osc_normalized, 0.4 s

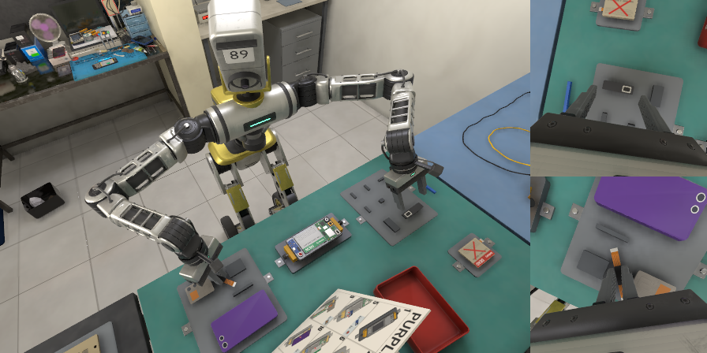R 446 -314 24, 25 20 -95, 65 -76 1, 12. L 531 280 69, 39 20 -90, 5 -98 -20, 74. Base. Camera 766 -285 763, -59 25 -76, 47 88 -7

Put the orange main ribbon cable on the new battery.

[0.049, 0.347, 0.267, 0.011, -0.001, 0.299, 0.83, 0.000, 0.000, 0.000, 0.000, 0.000, 0.000, -0.35, 0.000, 0.000, 0.000]
